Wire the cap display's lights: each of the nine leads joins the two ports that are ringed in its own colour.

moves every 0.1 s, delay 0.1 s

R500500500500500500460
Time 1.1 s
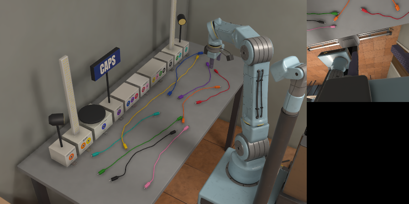C540 R567750614501600499553500585072e591679539

R498503501500498500460
R496507504500495501460
R492513507501491501465
R489519510501487502500
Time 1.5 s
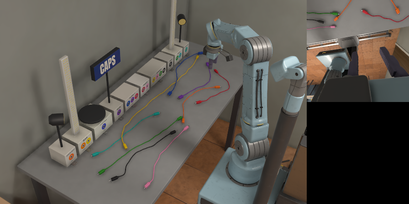C540 R566752615500600500548500588041e591679540

R485523512501484502500
R484525514501483502500
R484526514501483503500
R485526514501483503500
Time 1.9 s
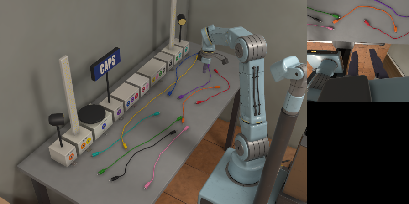C540 R560762621497600500526501597026e588681547

R484526513501482503500
R484526513501482503500
R484526513501483503500
R485525513500483503500
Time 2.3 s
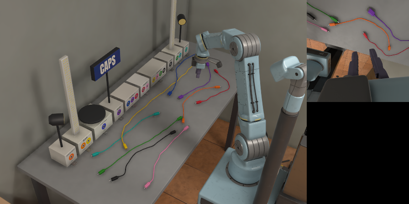C540 R552775627492600499496500600026e585687560

R484525513500483503500
R485526513500483503500
R484526513500482503500
R484526513499482503500
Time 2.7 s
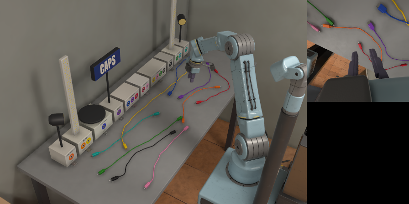C540 R546785632488599496473500596026e583692568

R485526513499483502500
R485526513499483502500
R484525512499482503500
R484524513499482503500
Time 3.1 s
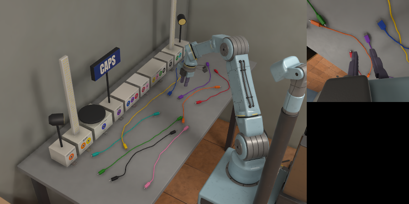C540 R539796638486599491448501585026e581702580

R484521514499483502500
R483518514498483502500
R483514514498483502500
R483511515499483502500
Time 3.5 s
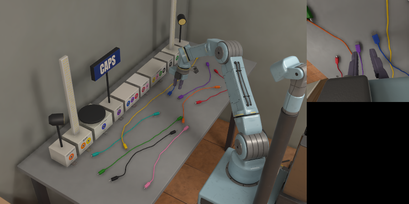C540 R531806644486598484425500566026e577716593

R484508514499485502500
R486506511498488501500
R489504508499491501500
R492503506500494501500
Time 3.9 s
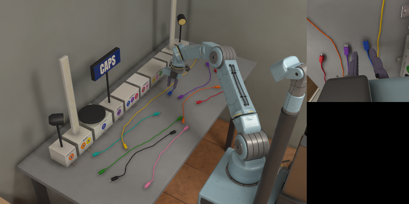C540 R524808649488597479414500550026e573726598

R497501504500497500500
hold
hold
R500500500500500500500
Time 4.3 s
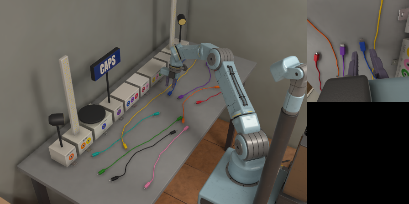C540 R524809650488597479412500548026e572727599

hold
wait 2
R500508501
R500516501
R500523502
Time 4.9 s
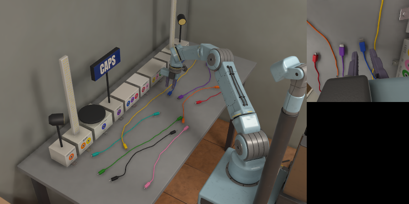C540 R524811651488597479412500548026e572728600

R500525502
R500521501
R500514500
R500506500
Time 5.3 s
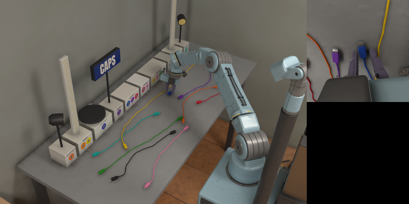C540 R524821651488597479412500548026e571734602

hold
hold
R500500500500500500474
hold
hold
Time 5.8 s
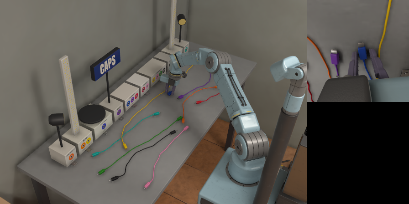C540 R524821651488597479412500548025e571734603

hold
hold
hold
hold
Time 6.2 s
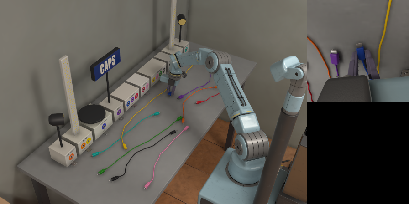C540 R524821651488597479412500548016e571734603

hold
R498491498500501500500
R495482494500503500500
R489478486500509500500
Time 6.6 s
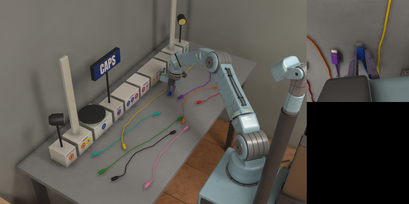C540 R523820651488597479413500549015e571733602

R483480479500514500500
R480480474500517500500
R479481471500518500500
R479486469499518500500
